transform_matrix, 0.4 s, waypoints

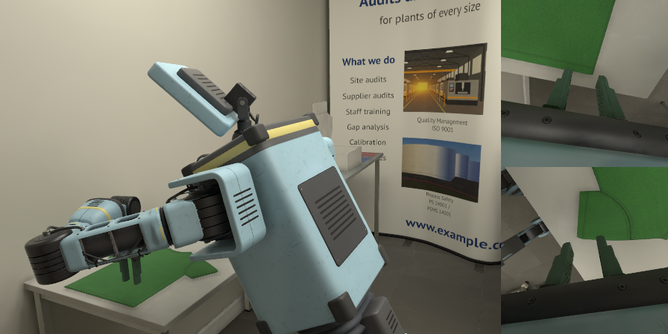R 357 -100 125, -1 0 -100, 97 -23 -1, 34. L 431 149 77, -1 0 -100, -100 0 1, 34. Base. Camera -468 976 616, 50 -85 -19, -87 -50 -4
right matrix: 0.226 0.974 -0.005 0.357 0.974 -0.225 0.003 -0.100 0.001 -0.005 -1.000 0.125; gripper: 0.034
left matrix: 0.005 -1.000 -0.005 0.431 -1.000 -0.005 0.002 0.149 -0.002 0.005 -1.000 0.077; gripper: 0.034
base: 0.000 0.000 0.000

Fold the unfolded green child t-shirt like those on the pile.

right matrix: -0.021 1.000 -0.003 0.358 1.000 0.021 0.003 -0.107 0.003 -0.003 -1.000 0.053
left matrix: 0.005 -1.000 -0.004 0.431 -1.000 -0.005 0.001 0.149 -0.001 0.004 -1.000 0.050
